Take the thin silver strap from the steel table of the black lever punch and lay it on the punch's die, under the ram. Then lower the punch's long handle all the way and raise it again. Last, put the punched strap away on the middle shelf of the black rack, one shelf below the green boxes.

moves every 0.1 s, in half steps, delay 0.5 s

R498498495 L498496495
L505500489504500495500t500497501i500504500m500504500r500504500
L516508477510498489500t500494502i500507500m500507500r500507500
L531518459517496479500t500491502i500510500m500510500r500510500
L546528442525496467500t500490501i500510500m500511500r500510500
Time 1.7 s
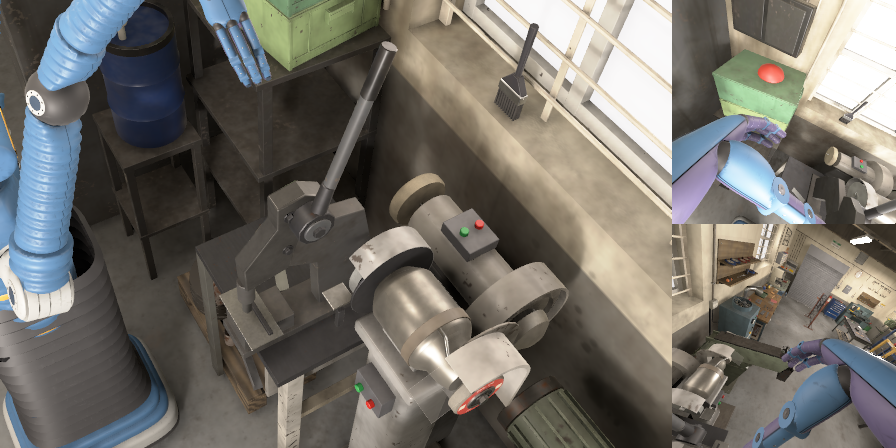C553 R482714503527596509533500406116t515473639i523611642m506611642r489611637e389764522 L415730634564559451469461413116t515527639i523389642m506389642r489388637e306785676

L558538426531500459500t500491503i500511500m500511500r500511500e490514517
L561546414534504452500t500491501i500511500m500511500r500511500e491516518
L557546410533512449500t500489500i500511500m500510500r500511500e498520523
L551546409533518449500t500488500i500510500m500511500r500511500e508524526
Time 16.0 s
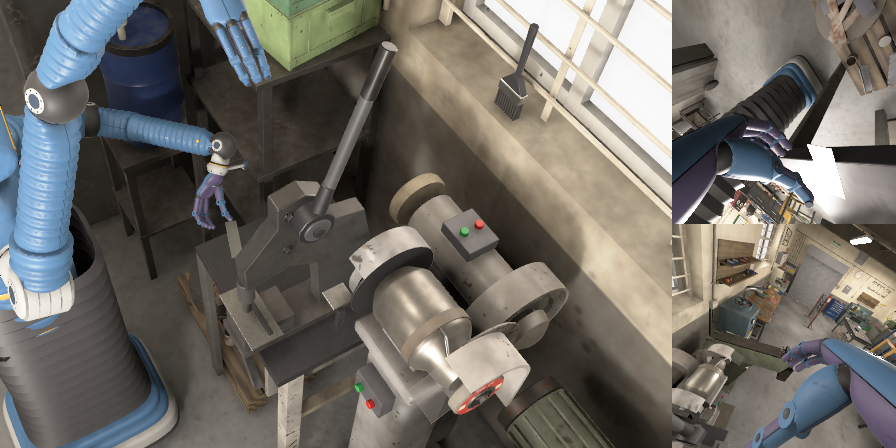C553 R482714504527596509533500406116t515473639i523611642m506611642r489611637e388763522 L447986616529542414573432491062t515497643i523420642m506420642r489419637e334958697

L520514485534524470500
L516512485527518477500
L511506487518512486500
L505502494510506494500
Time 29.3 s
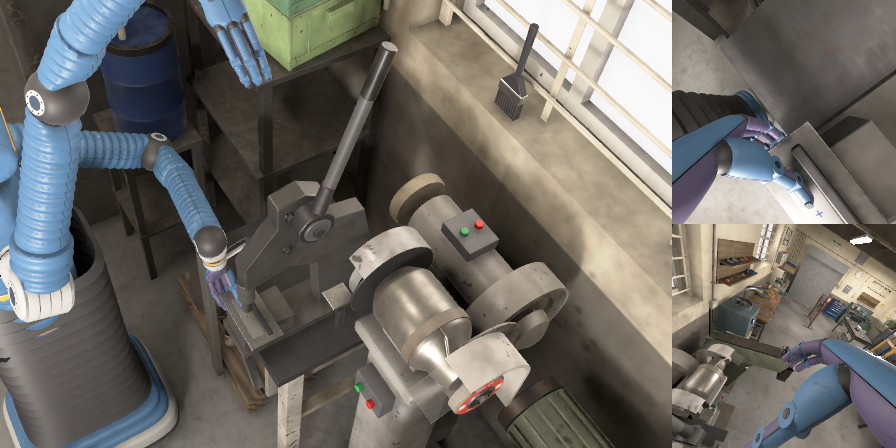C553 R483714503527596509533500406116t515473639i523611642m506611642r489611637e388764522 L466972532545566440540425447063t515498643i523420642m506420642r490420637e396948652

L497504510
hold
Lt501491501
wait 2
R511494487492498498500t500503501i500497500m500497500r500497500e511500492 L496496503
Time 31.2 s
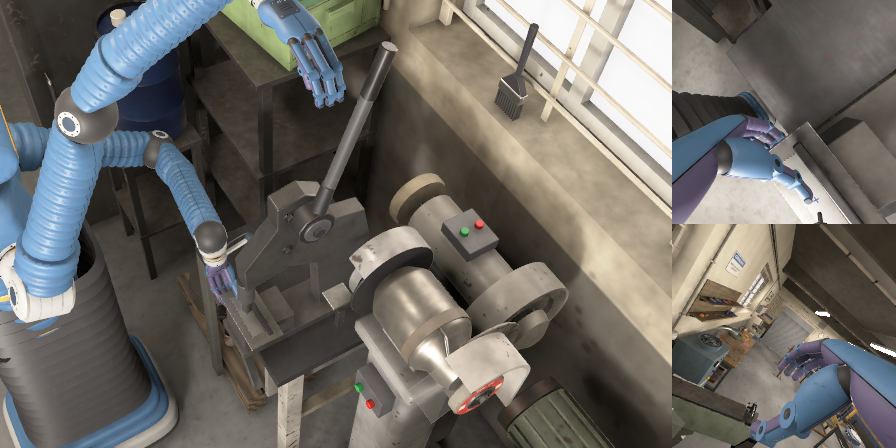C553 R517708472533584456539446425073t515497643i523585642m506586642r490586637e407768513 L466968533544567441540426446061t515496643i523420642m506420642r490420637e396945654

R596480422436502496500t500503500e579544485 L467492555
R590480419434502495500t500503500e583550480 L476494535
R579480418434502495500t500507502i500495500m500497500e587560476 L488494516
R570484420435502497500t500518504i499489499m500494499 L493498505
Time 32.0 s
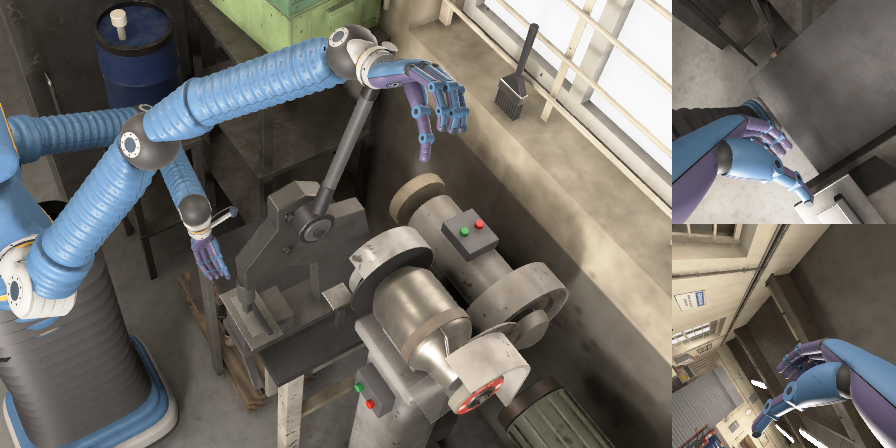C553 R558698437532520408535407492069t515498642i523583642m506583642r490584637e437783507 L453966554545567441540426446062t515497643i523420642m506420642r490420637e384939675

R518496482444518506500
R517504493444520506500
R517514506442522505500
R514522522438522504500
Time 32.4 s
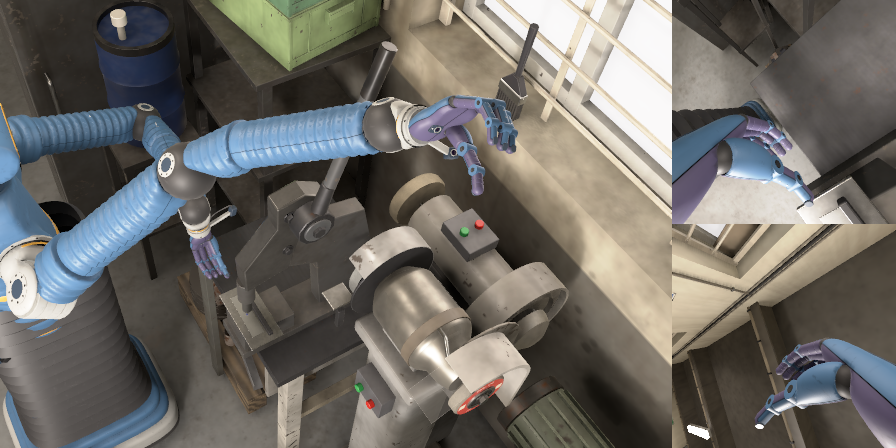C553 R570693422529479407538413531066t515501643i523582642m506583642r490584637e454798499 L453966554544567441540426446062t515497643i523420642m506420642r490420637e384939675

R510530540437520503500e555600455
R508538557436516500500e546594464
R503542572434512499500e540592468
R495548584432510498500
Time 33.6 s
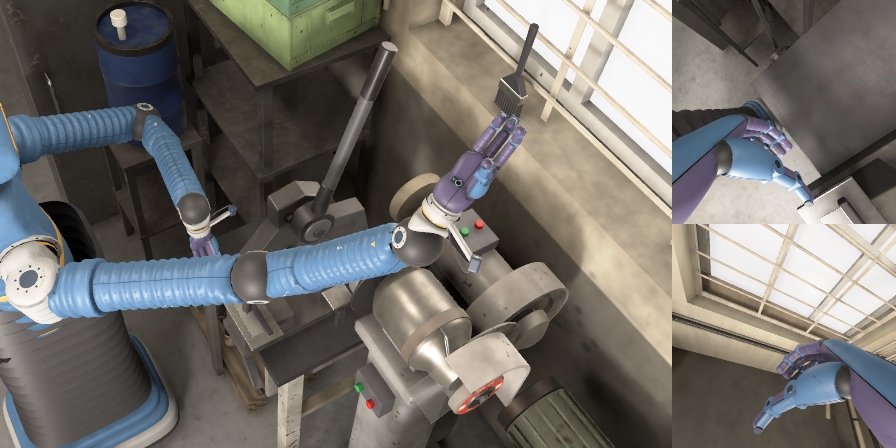C553 R577709449508401488562496578068t515500643i523583642m506583642r490584637e484854475 L453966554544567441540426446062t515497643i523420642m506420642r490420637e384939676

R461552608445498471500
R467554610447494468500e501498507
R471556615449490464500e500488518
R475558617452488461500e501482525
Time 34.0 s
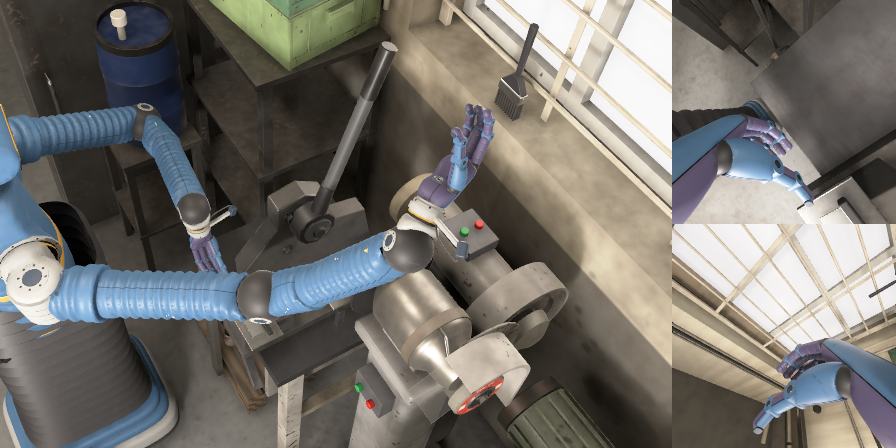C553 R569721473498405530565521573068t515500643i523583642m506583642r490584637e486864472 L453966554544567441540426446062t515497643i523420642m506420642r490420637e384939676

R477560611455484460500e499474526
R478564609457480459500e499466530
R475558603463478462500
R470544594470478466500
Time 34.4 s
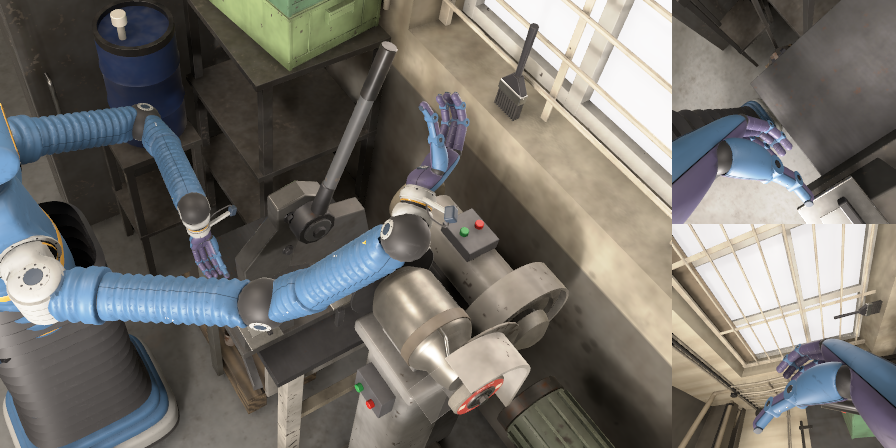C553 R562734496479424562570533563068t515500643i523583642m506583642r490584637e486865473 L453966554544567441540426446062t515497643i523420642m506420642r490420637e384939676

R464528583479484474500
R456506572487490485500
R454490562
R452478557e504510533
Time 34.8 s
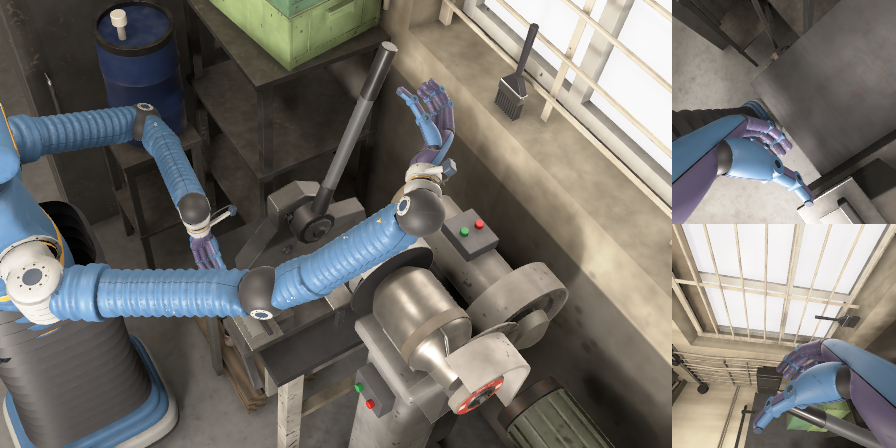C553 R557750520454455577572532562068t515500643i523583642m506583642r490584637e486860479 L453966555544567441540426446062t515497643i523420642m506420642r490420637e384939676

R454478553
R460482547
R470486534
hold
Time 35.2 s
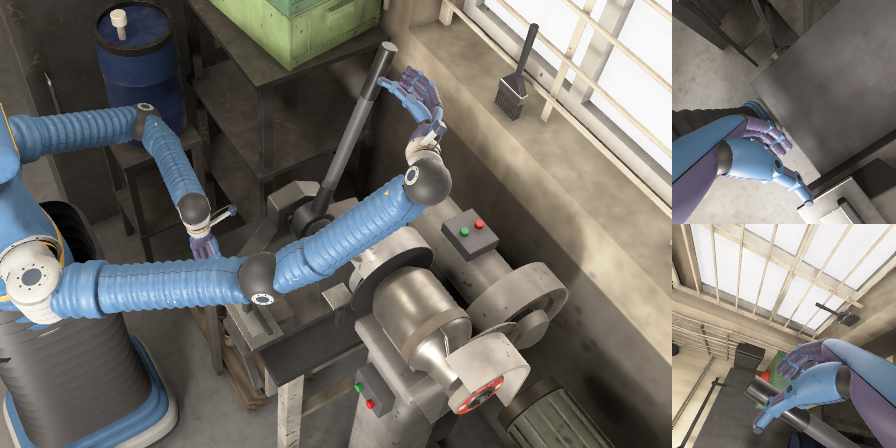C553 R549756536440474576570529565068t515500643i523583642m506583642r490584637e486860485 L453966555544567441540426446062t515497643i523420642m506420642r490420637e384939675

R492494503
hold
hold
hold
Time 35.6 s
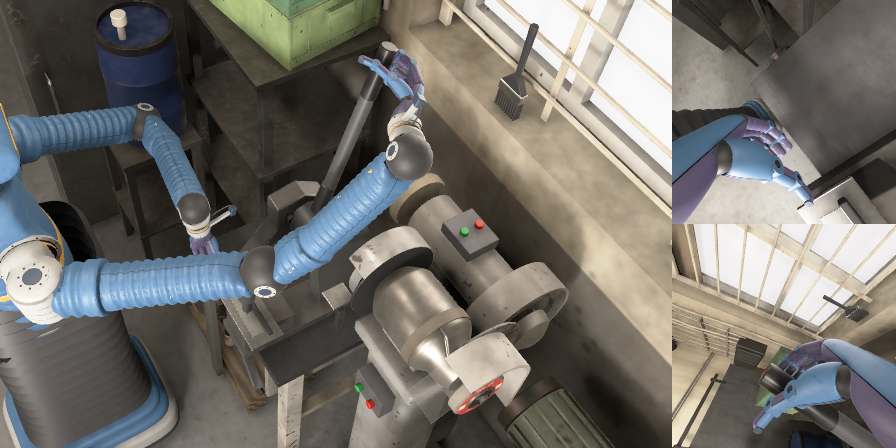C553 R541753547440474576570529565068t515500643i523583642m506583642r490584637e487862490 L453966555544567441540426446062t515497643i523420642m506420642r490420637e384939675

hold
hold
R490492502
R490492502
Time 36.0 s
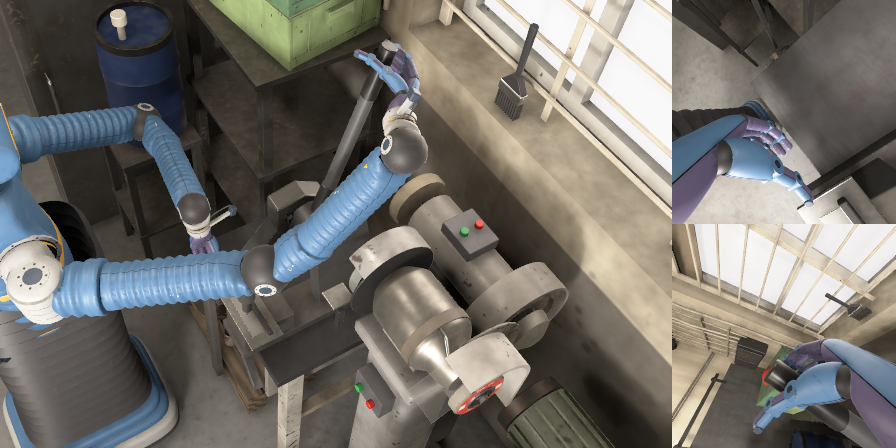C553 R541752548440474576570529565068t515500643i523583642m506583642r490584637e487862491 L453966554544567441540426446062t515497643i523420642m506420642r490420637e384939675

hold
hold
R495496502 L505500489
L512502475
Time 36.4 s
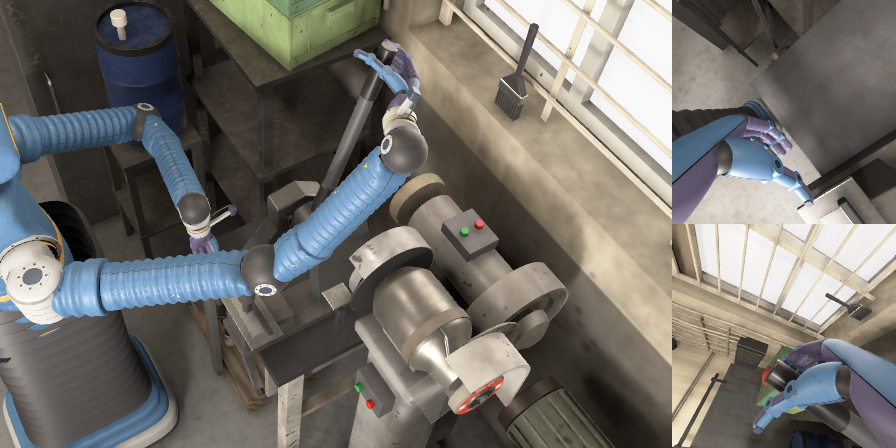C553 R540752548440474576570529565068t515500643i523583642m506583642r490584637e487862491 L453966555544567441540426446062t515497643i523420642m506420642r490420637e384939675

L520504459
L527506449
L530508443
L528510447
L518512462
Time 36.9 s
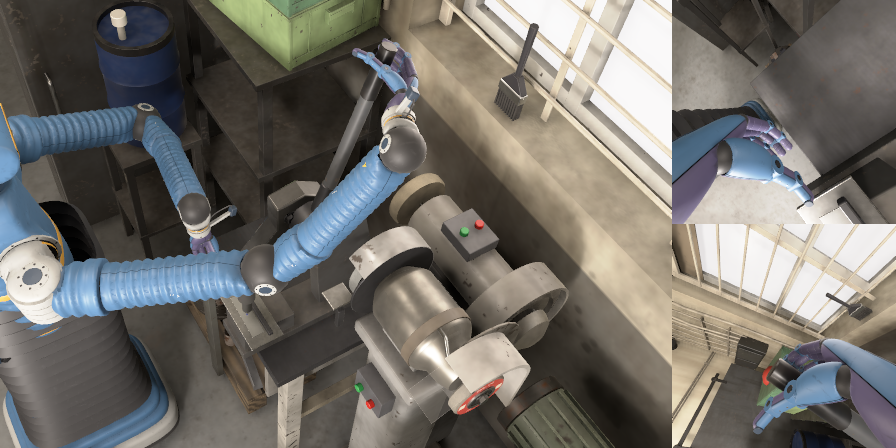C553 R540752548440474576570529565068t515500643i523583642m506583642r490584637e487862491 L454966553544567441540426446062t515497643i523420642m506420642r490420637e386939673

L510516480
L501518494
L497518501
L497512501
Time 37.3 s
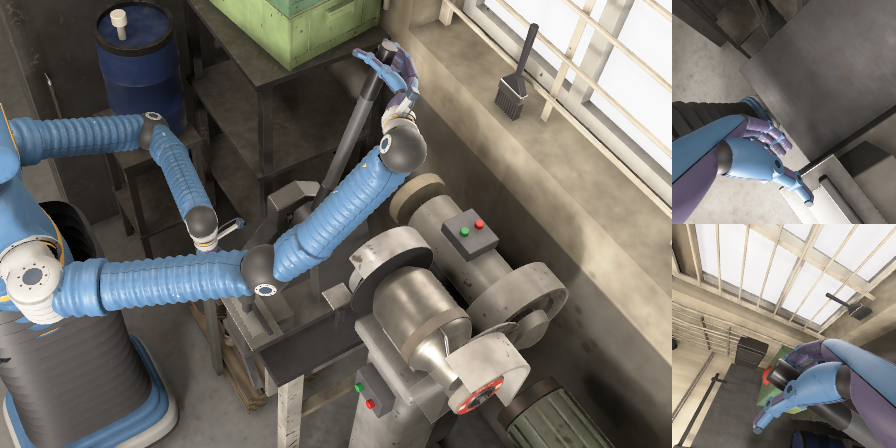C553 R540752548440474576570529565068t515500643i523583642m506583642r490584637e487862491 L460968542544567441540426446062t515497643i523420642m506420642r490420637e393940663

L498506499
L501502494t500495501
L503500488t500494501
L503490490t500493501
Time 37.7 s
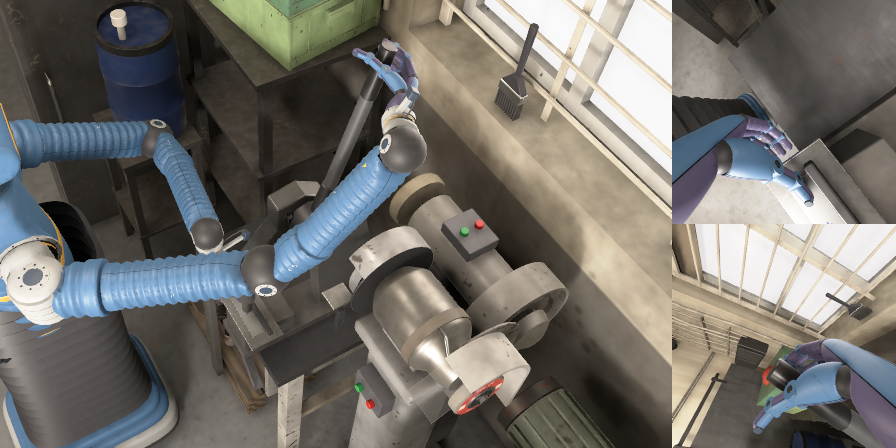C553 R540752548440474576570529565068t515500643i523583642m506583642r490584637e487862491 L463972538544567441540426446064t515499643i523420642m506420642r490420637e394942661

L500476496t500492501
L498468499
L497468501
L495480502t500503500
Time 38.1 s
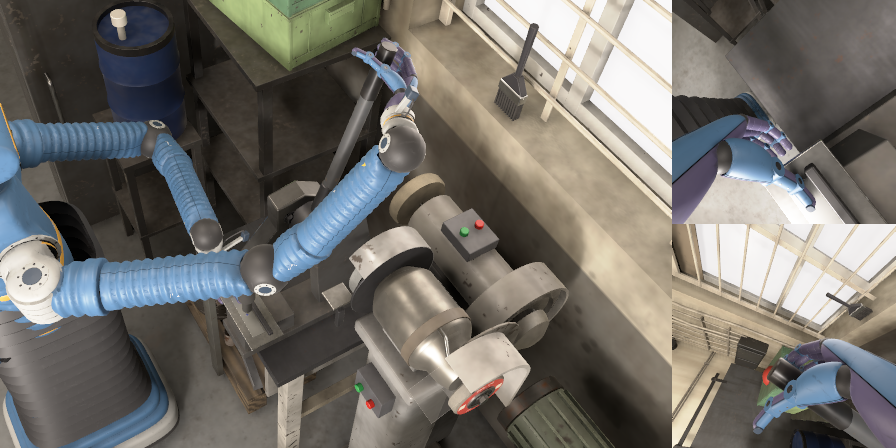C553 R540752548440474576570529565068t515500643i523583642m506583642r490584637e487862491 L463973537545567440540425447067t515502642i523420642m506420642r490420637e394942660

hold
L497494501
hold
hold
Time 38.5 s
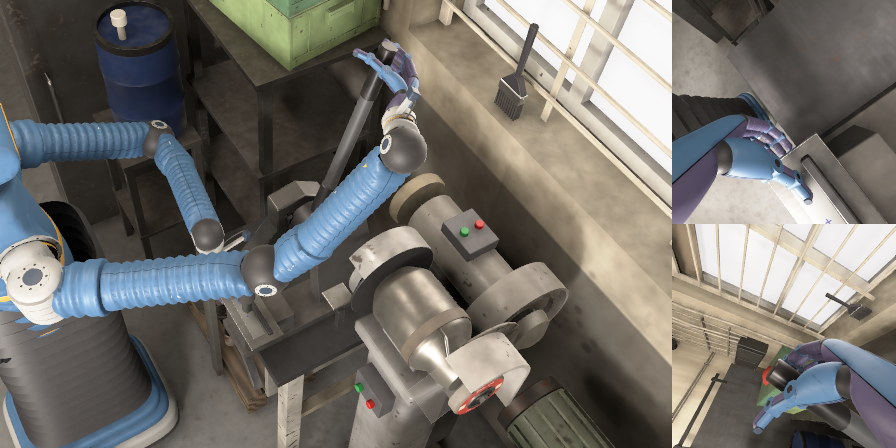C553 R540752548440474576570529565068t515500643i523583642m506583642r490584637e487862491 L464969536544567441540426446058t515493644i523420642m506420642r490420637e396939659

hold
hold
R492494503499500497500
R489490504e500492491
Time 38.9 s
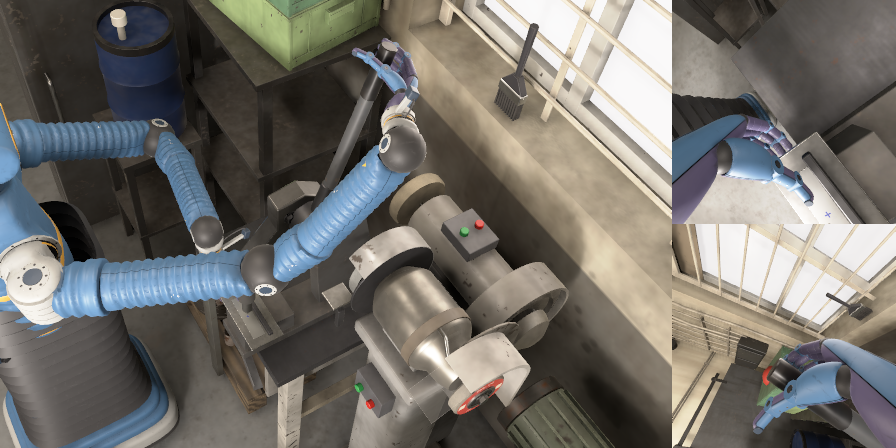C553 R540752548440474576570529565068t515500643i523583642m506583642r490584637e487862491 L463967537544567441540426446062t515497644i523420642m506420642r490420637e396939659

R485486504499498497500e498490477
R481484502500498496500e498488459
R482484505500498496500e495488451
R487488505500500496500e495484442
R491494505499500497500e493484441
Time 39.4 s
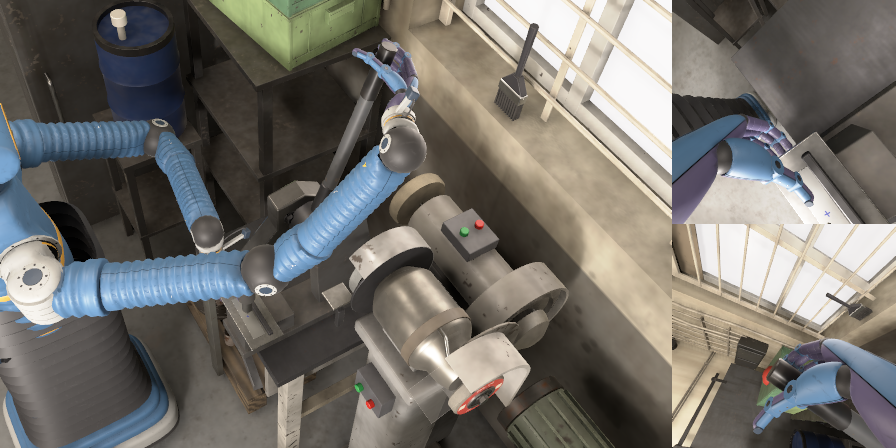C553 R540751548440474576570529565068t515500643i523583642m506583642r490584637e487861490 L463967537544567441540426446062t515497644i523420642m506420642r490420637e396939659

R497500501500500500500e491488440 L497498501
R505506498500500504500e491488445
R510508494500502504500e490494451
R512510494500502504500e492494461
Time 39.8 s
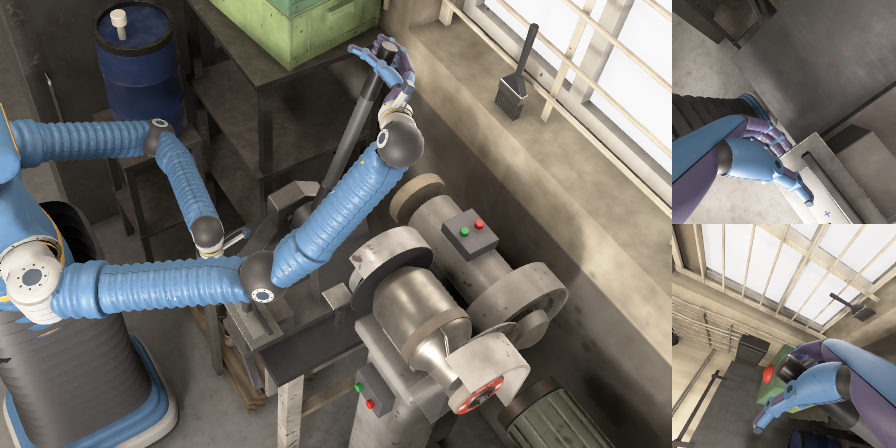C553 R537749549438476575570527566068t515500643i523583642m506583642r490584637e486858480 L463967537544567441540426446062t515497644i523420642m506420642r490420637e396939659

R509508495501502503500e494498471
R504502497501502503500e497500483
hold
hold
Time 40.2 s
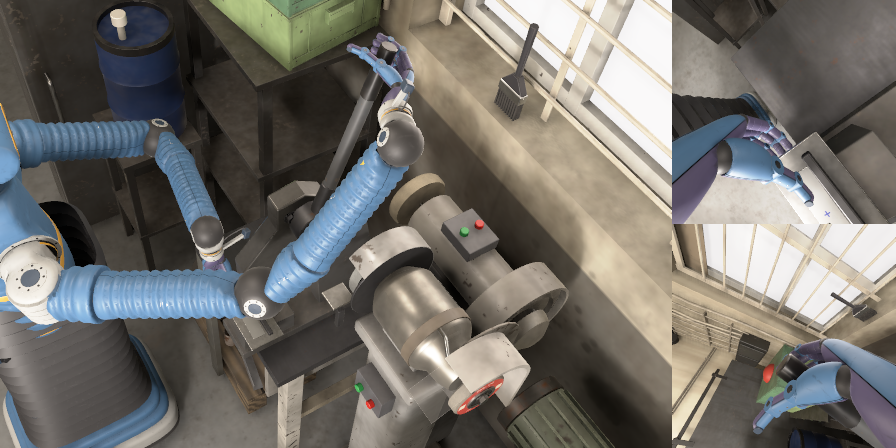C553 R538750549438476575569528566068t515500643i523583642m506583642r490584637e484856468 L463968537544567441540426446062t515497644i523420642m506420642r490420637e396939659

Rt500501500 L496496503
Rt500504500i500496500m500496500r500496500 L489496513e492510507
Rt500505501i500495500m500495500r500495500 L482494527
R493496501t500505501i500495500r500495500 L475494537
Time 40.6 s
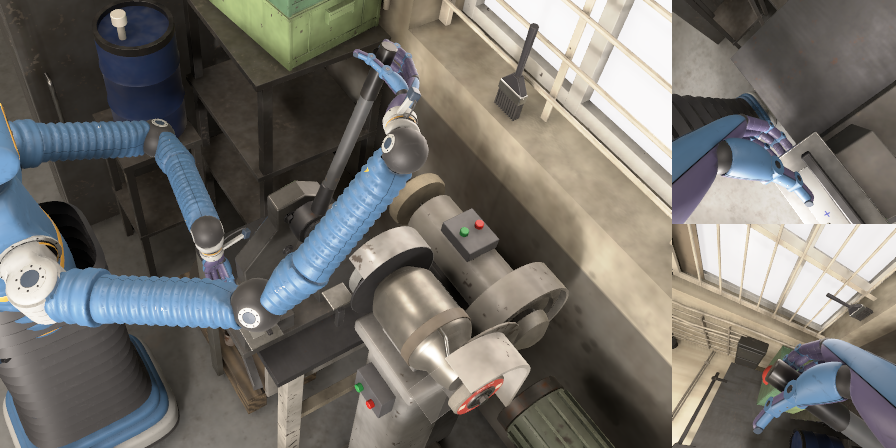C553 R541752548440474576570529566068t515500643i523583642m506583642r490584637e483855464 L464967537544567441540426446062t515497644i523420642m506420642r490420637e396939659

Rt499505500i500495500m500495500r500495500 L476492541
Ri500495500m500495500r500495500 L475494537
Rt500504500i500495500m500495500r500495500 L481494531
Rt500505500i500495500m500495500r500495500 L488496516
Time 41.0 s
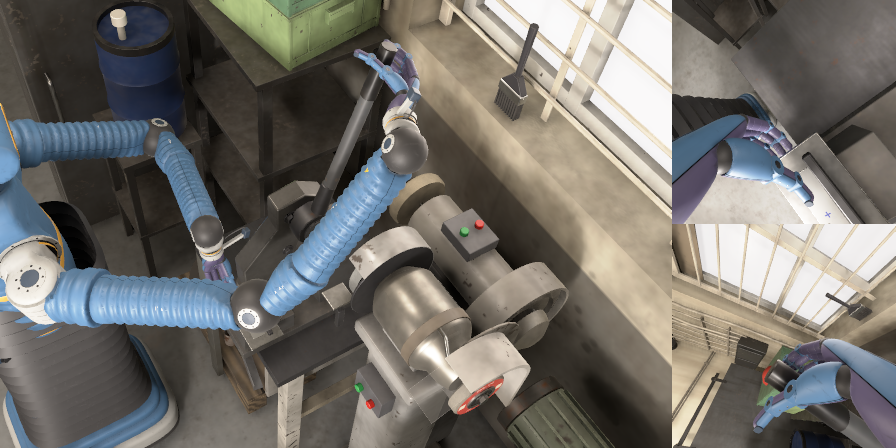C553 R541752548440474576570529565062t515504643i523581642m506581642r490582637e483855464 L462967538544567441540426446062t515497644i523420642m506420642r490420637e394940661

R495496497t500505500i500495500m500495500r500495500
R482492491502500496500t500505500i500495500m500495500r500495500
R465488485503500490500t500505500i500495500m500495500r500495500
R441482474507500486500t500505500i500495500m500495500r500495500
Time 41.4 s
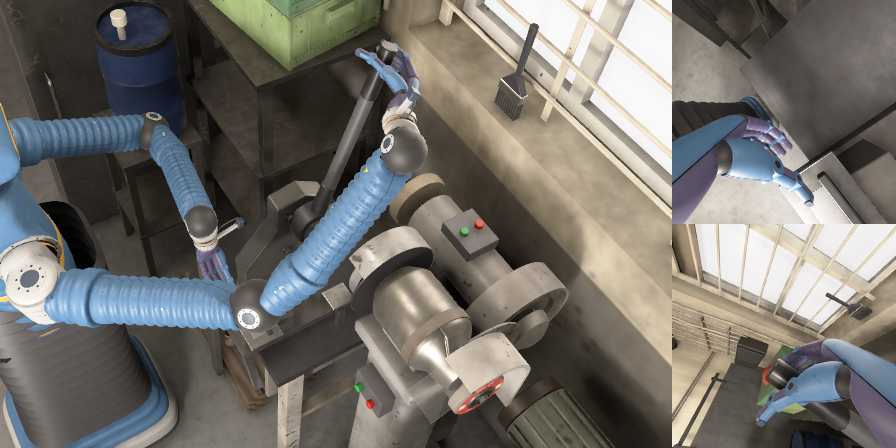C553 R540752548440474576570529565049t515510644i523574642m506575642r490575638e483856464 L458967546544567441540426446062t515497644i523420642m506420642r490420637e389940669

R420476459511500481500t500505500i500498499m500496500r500495500
R400474445513500477500t500505500i499496499m500495500r500495500
R391476441514500476500t500505500i499497499m500495500r500498500
R389482440514500476500t500505500i499498499m500495500r500499500 L494494499
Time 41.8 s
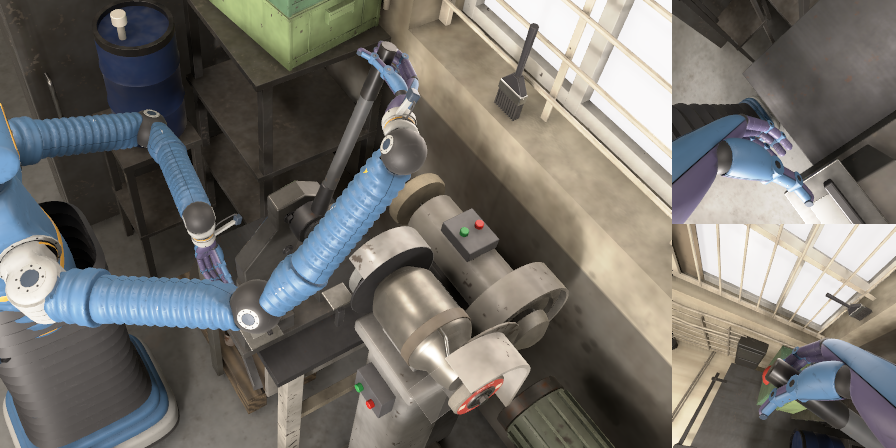C553 R538752547440474575570527566037t515517644i523569642m506569642r490569637e483857462 L457967547544567441540426446062t515497644i523420642m506420642r490420637e389939669

R392488439514500476500t500505499m500501500
R394494440512500475500t500504500i500499500m500501500r500499499
R395500441511500477500t500505500i500499500e483544443
R396506439513500477500t500505500i500499500r500498499e478546436
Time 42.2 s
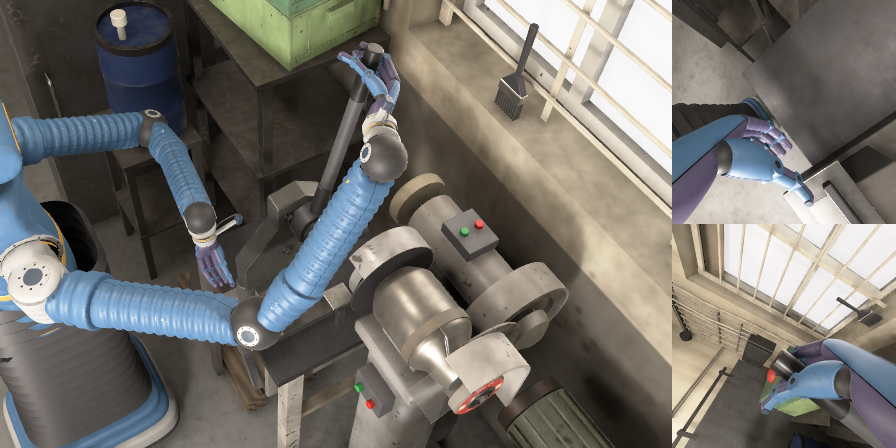C553 R524749539436477574573513567031t515523644i524576643m506563642r490565638e482864452 L458967548544567441540426446062t515497644i523420642m506420642r490420637e389939669

R394510438514500476500i500499500r500499500
R394518438514500476500i500499500r500499500
R398522440514500476500t500502499i499499499m500499499r500499500
R400528441513500477500t500502499i499499499
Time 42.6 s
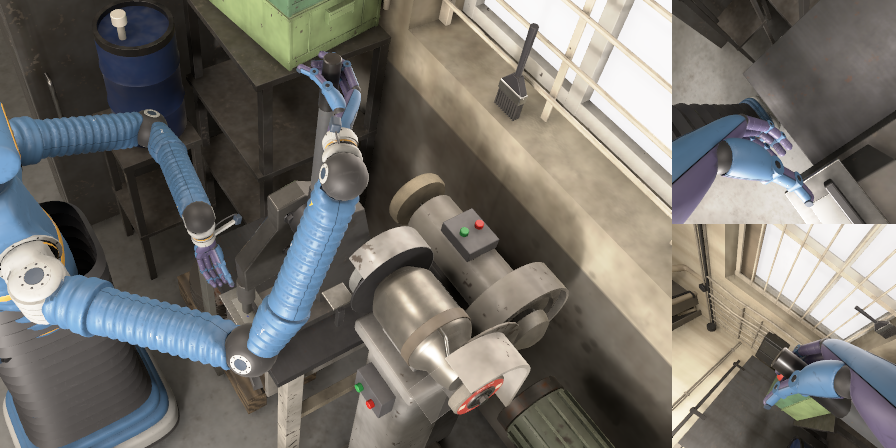C553 R504749527433481572574494568027t515529644i523579642m506563642r489567638e479873440 L457966548544567441540426446062t515497644i523420642m506420642r490420637e389939669

R399532442513500477500t500503499i500499500r500498499
R401538443511502477500t500502500i500498500r500498499
R404544445512502475500t500512499i499491499m500495498r500497499
R406548446514500476500t501523496i499484498m500491497r500496499
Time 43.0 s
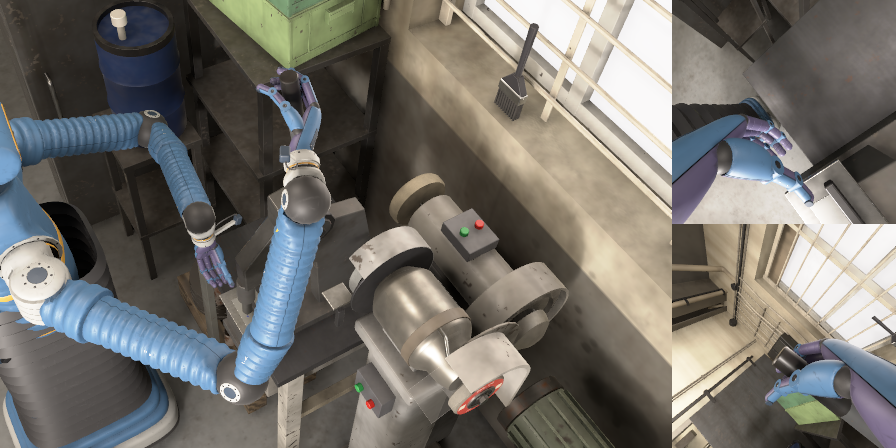C553 R484753516430485569571476566025t515534644i524583642m506565643r489569638e474882429 L457966548544567441540426446062t515497644i523420642m506420642r490420637e389940669

R410552448513500477500t502531493i499480497m500489496r501495499
R413558449513502477500r501495499
R416562448514502476500t503524493i498478497m500487497
R420566450514500476500m500487497r500494499
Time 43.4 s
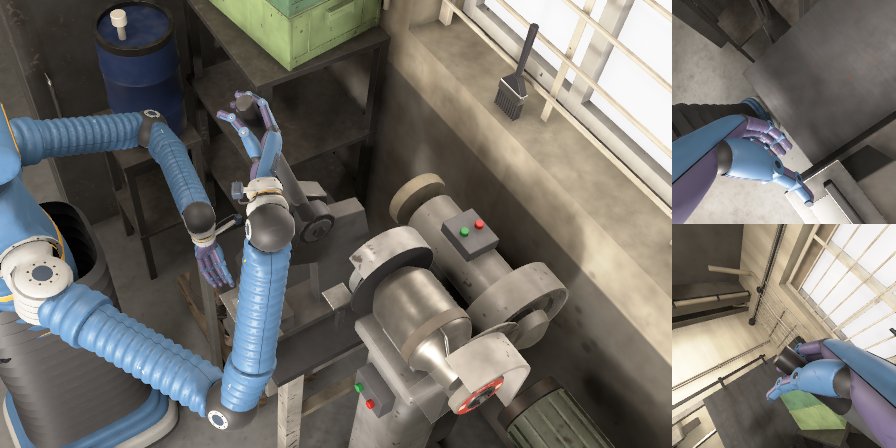C553 R466761505428490568565458563023t516537643i523584642m506566642r489571638e468894419 L457966548544567441540426446062t515497644i523420642m506420642r490420637e389940669

R426566455513500477500t502520493e496592536
R438558463510500480500e495580533
R450548471508500484500e496566531
R456544476507500486500t503522492i499481497m500489497
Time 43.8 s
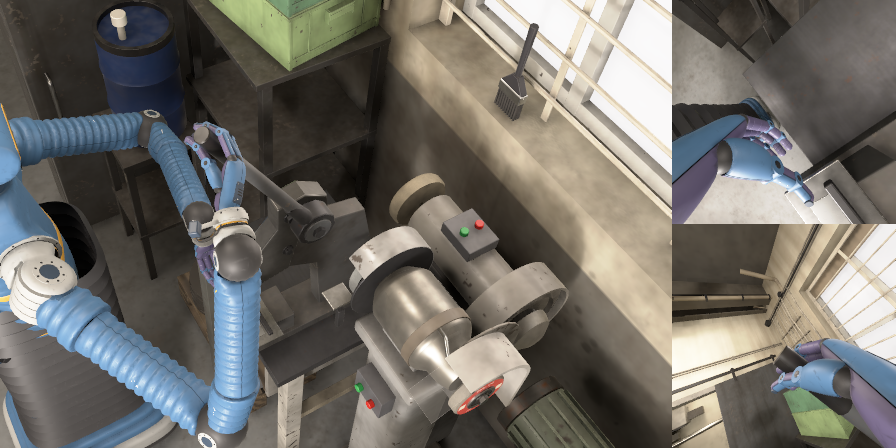C553 R449773495427495568558442558004t515552642i523580640m506563640r490570637e464910416 L457966548544567441540426446062t515497644i523420642m506420642r490420637e389940669

R459542478507502486500
R459542478509502486500
R458546477508502488500 L496496498
R457550475508502488500t502520493i499478498r500496499
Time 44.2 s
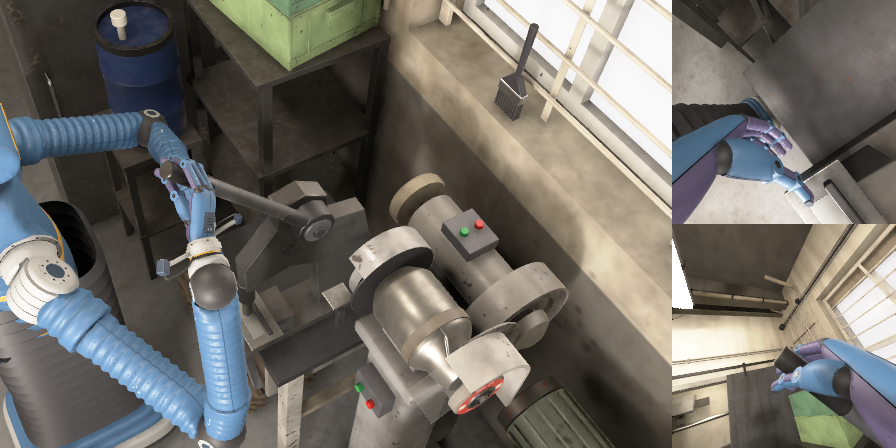C553 R437786488426500567548430553003t515551642i522578640m506562641r489568637e463925422 L457966547544567441540426446062t515497644i523420642m506420642r490420637e389939669

R455554474508502488500
R455556474507502490500r500496499
R457560475510502489500e483572540
R451574472513502486500
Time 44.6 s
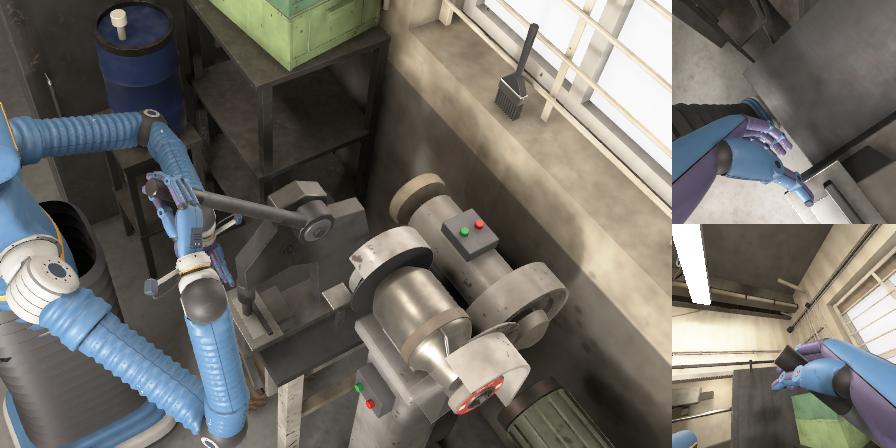C553 R431795485426504567541423549004t516555641i523582640m506564642r489570637e464934429 L457967548544567441540426446062t515497644i523420642m506420642r490420637e389939669

R451584472514504485500
R457584475514504480500t503521493i499480498m500489498r501498500
R462582477514502480500
R469568481512502484500e478566569
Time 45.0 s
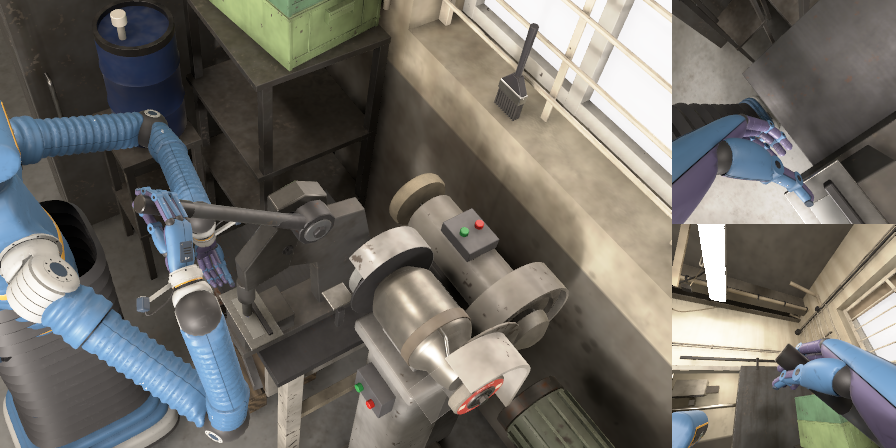C553 R425804481426508567534418547003t516556641i523584641m506566642r489572637e464943437 L457967548544567441540426446062t515497644i523420642m506420642r490420637e389939669

R476548486510502489500
R485526490t504521492m500488496
R490510493504502497500
hold
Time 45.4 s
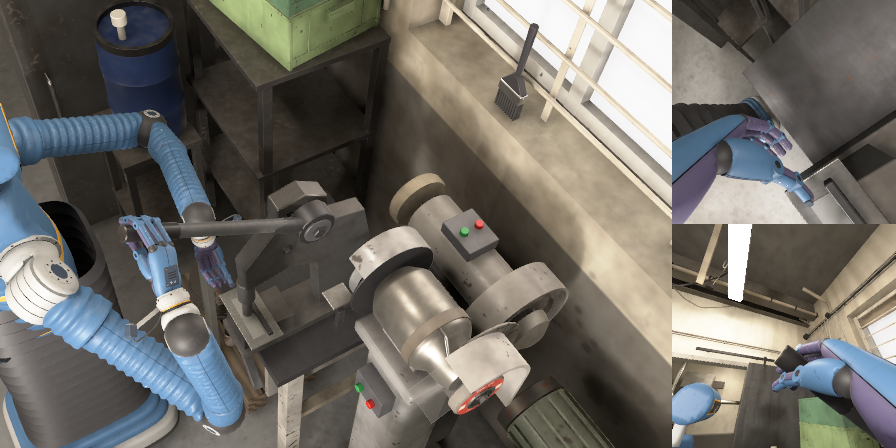C553 R417821476427511568523411540003t515554642i522580641m505563642r489570636e460958451 L457966547544567441540426446062t515497644i523420642m506420642r490420637e389939669

hold
hold
hold
hold
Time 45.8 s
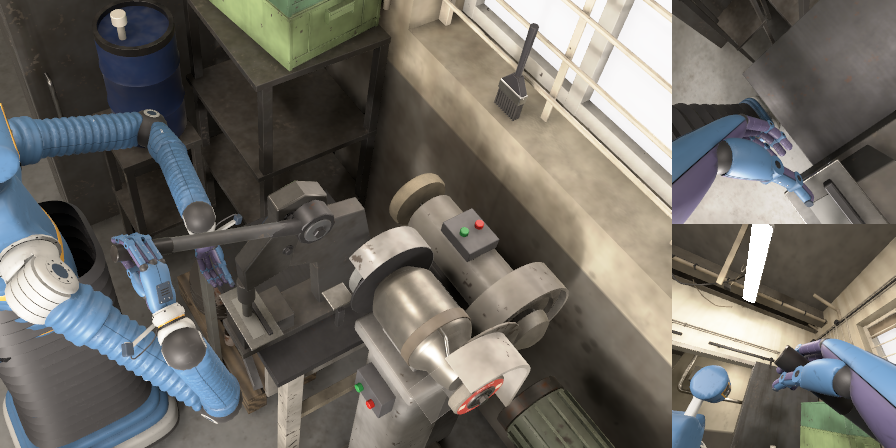C553 R414830475428513568518409536003t515554642i522580641m505563642r490570637e458963457 L457966547544567441540426446062t515497644i523420642m506420642r490420637e389939669

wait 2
R492504494
R492508494504504497500
R490510493 L496496498
R490512493505502498500
R490512493505502498500t505522492m500489497r500498500 L496496500
R496496500500500500500t503520493i499478497m500487496r500497500
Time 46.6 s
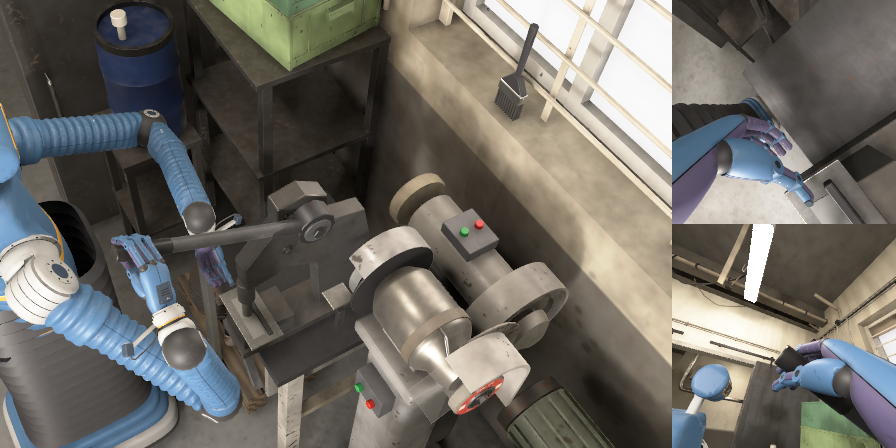C553 R414830475428513568517409537003t515553642i522580641m505563642r490570637e458963457 L457966548544567441540426446062t515497644i523420642m506420642r490420637e389939669

R495496497502502501500
hold
L497496501
Rr500496499
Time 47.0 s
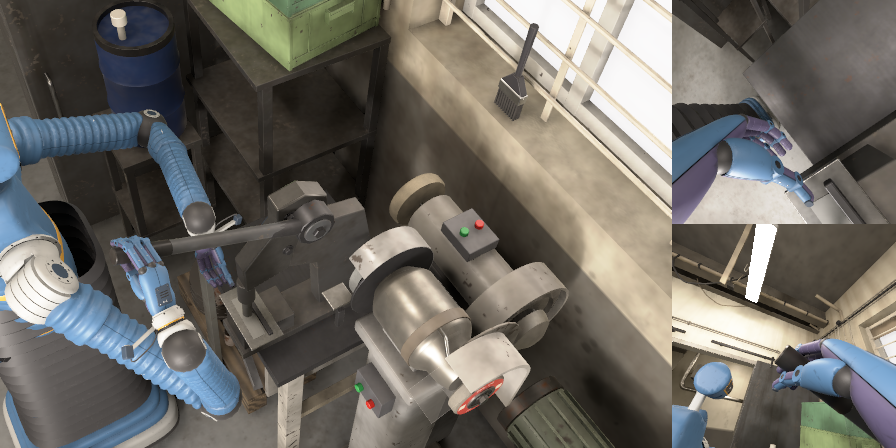C553 R414832474428514568515408536003t516555641i522582641m505564642r490571637e458964459 L457966547544567441540426446062t515497644i523420642m506420642r490420637e389939669

hold
R493500497
R490504493506504501500
R487512489509506500500
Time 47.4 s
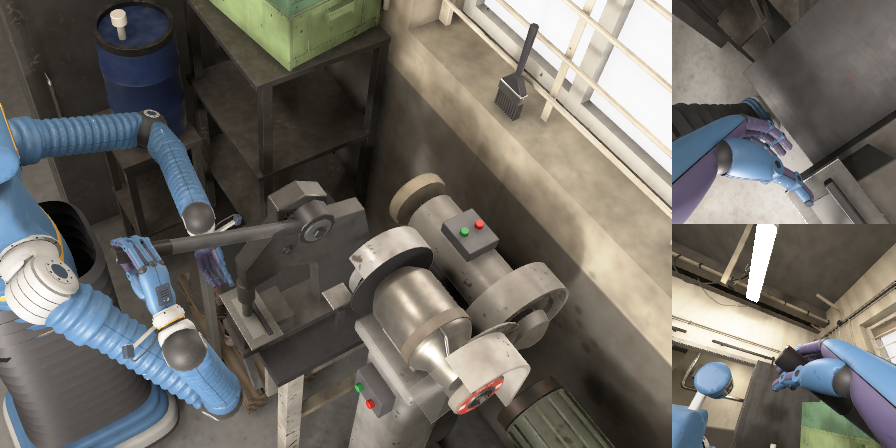C553 R414831475428514568516408536003t515554642i522580641m505562641r489569636e459964459 L457966547544567441540426446062t515497644i523420642m506420642r490420637e389939669

R486516489
R486520487507504499500
R486520487507504499500r501497500
R486518489 L497496496
Rr501496500
hold
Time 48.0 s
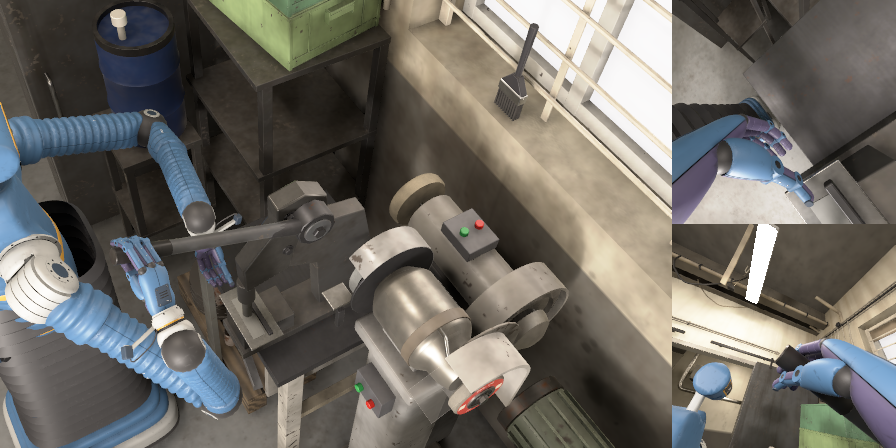C553 R414832475429513569516407534002t515556641i522582640m505565641r489570636e458965460 L457966548544567441540426446062t515497644i523420642m506420642r490420637e389939669

hold
R489502490506504505500
R495484493505504509500
R505454498501506516500e496488462
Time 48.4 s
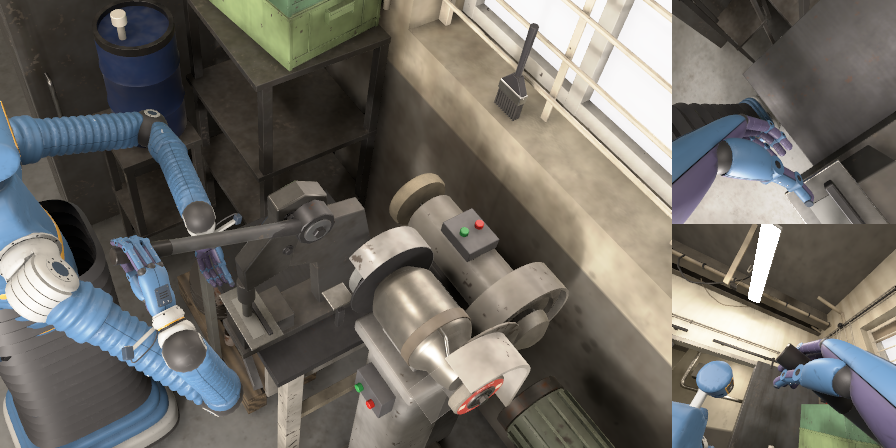C553 R414833475429515569514407535002t516559640i522585640m505567642r489573637e459965460 L457967548544567441540426446062t515497644i523420642m506420642r490420637e389939669

R516426503498506519500r500496499e504464436
R527410509495504520500e510446425 L497496501
R532404511494504522500
R538402514493506523500 L496496498
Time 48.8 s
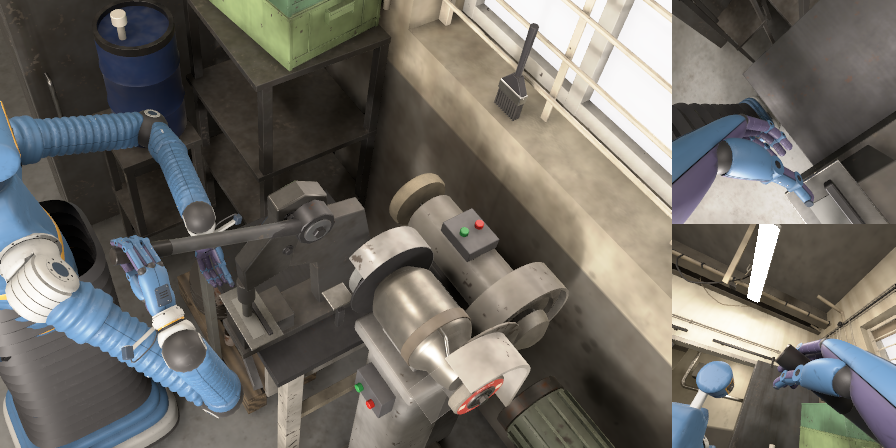C553 R414831474428514568516408536002t515555642i522581641m505563641r490571637e459964459 L457967547544567441540426446062t515497644i523420642m506420642r490420637e389939669

R541404516493506523500
R545408517493506523500
R549410517493508523500e495430429
R555412520493508523500e492428429
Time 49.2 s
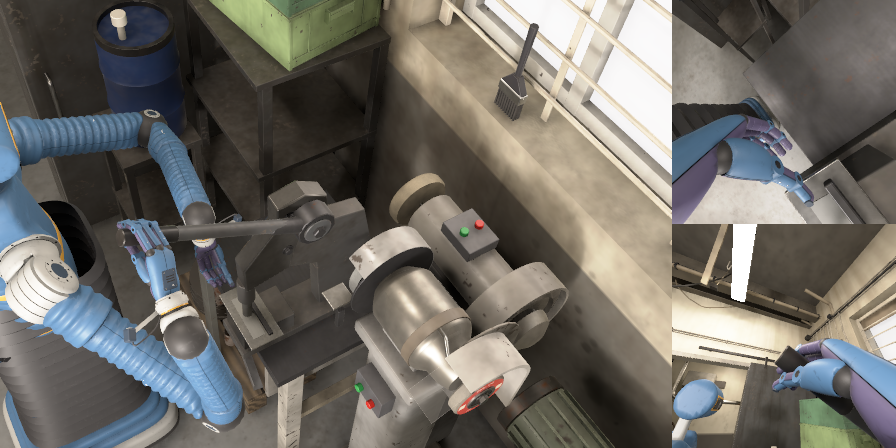C553 R420814478426509567528414543002t514554642i522580641m505562641r489570636e462951443 L457966547544567441540426446062t515497644i523420642m506420642r490420637e389939669

R559414520492508525500
R563418521492506525500
R565420522492508525500
R569424522493508523500
